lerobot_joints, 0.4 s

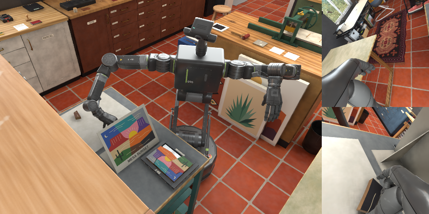R joints 101 86 -123 79 134 -74 -116, 323 -508 755, 0 0 -100, -4 100 0, 67, tips 15 -9 124, 15 102 125, 6 44 74, -10 40 66, -22 39 59. L joints 108 97 -66 135 91 -87 39, 329 363 1042, 0 0 -100, -100 0 0, 96, tips 15 12 123, 21 -106 124, 4 -106 125, -13 -107 122, -28 -104 102. Torso joints 222. Base. Camera 1310 -62 1913, -73 -10 -68, -15 99 1
{"right_j1.pos": 100.7, "right_j2.pos": 86.3, "right_j3.pos": -122.9, "right_j4.pos": 78.7, "right_j5.pos": 134.4, "right_j6.pos": -74.5, "right_j7.pos": -116.2, "right_grip.pos": 69, "right_thumb_x.pos": 15.0, "right_thumb_y.pos": -8.9, "right_thumb_z.pos": 124.0, "right_index_x.pos": 15.0, "right_index_y.pos": 101.8, "right_index_z.pos": 124.9, "right_middle_x.pos": 6.4, "right_middle_y.pos": 43.9, "right_middle_z.pos": 74.0, "right_ring_x.pos": -9.8, "right_ring_y.pos": 40.0, "right_ring_z.pos": 65.7, "right_little_x.pos": -21.5, "right_little_y.pos": 39.5, "right_little_z.pos": 59.1, "left_j1.pos": 108.0, "left_j2.pos": 97.2, "left_j3.pos": -66.3, "left_j4.pos": 135.1, "left_j5.pos": 91.2, "left_j6.pos": -87.1, "left_j7.pos": 38.6, "left_grip.pos": 100, "left_thumb_x.pos": 15.1, "left_thumb_y.pos": 12.0, "left_thumb_z.pos": 123.1, "left_index_x.pos": 21.1, "left_index_y.pos": -105.7, "left_index_z.pos": 124.2, "left_middle_x.pos": 4.0, "left_middle_y.pos": -106.2, "left_middle_z.pos": 125.3, "left_ring_x.pos": -12.5, "left_ring_y.pos": -106.9, "left_ring_z.pos": 121.6, "left_little_x.pos": -28.1, "left_little_y.pos": -104.4, "left_little_z.pos": 102.2, "t1.pos": 222.5, "forward.pos": 0.0, "left.pos": 0.0, "turn_left.pos": 0.0}

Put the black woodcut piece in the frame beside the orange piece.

{"right_j1.pos": 100.5, "right_j2.pos": 86.1, "right_j3.pos": -123.0, "right_j4.pos": 78.5, "right_j5.pos": 134.6, "right_j6.pos": -74.3, "right_j7.pos": -116.3, "right_grip.pos": 58, "right_thumb_x.pos": 15.0, "right_thumb_y.pos": 0.1, "right_thumb_z.pos": 124.0, "right_index_x.pos": 15.0, "right_index_y.pos": 91.8, "right_index_z.pos": 124.9, "right_middle_x.pos": 6.5, "right_middle_y.pos": 43.4, "right_middle_z.pos": 73.6, "right_ring_x.pos": -9.8, "right_ring_y.pos": 40.7, "right_ring_z.pos": 65.3, "right_little_x.pos": -20.9, "right_little_y.pos": 39.2, "right_little_z.pos": 59.3, "left_j1.pos": 107.9, "left_j2.pos": 97.1, "left_j3.pos": -66.3, "left_j4.pos": 135.1, "left_j5.pos": 91.2, "left_j6.pos": -87.1, "left_j7.pos": 38.6, "left_grip.pos": 100, "left_thumb_x.pos": 15.1, "left_thumb_y.pos": 12.0, "left_thumb_z.pos": 123.1, "left_index_x.pos": 21.1, "left_index_y.pos": -105.7, "left_index_z.pos": 124.2, "left_middle_x.pos": 4.0, "left_middle_y.pos": -106.2, "left_middle_z.pos": 125.3, "left_ring_x.pos": -12.5, "left_ring_y.pos": -106.9, "left_ring_z.pos": 121.6, "left_little_x.pos": -28.1, "left_little_y.pos": -104.4, "left_little_z.pos": 102.2, "t1.pos": 222.5, "forward.pos": 0.1, "left.pos": -0.1, "turn_left.pos": 0.0}
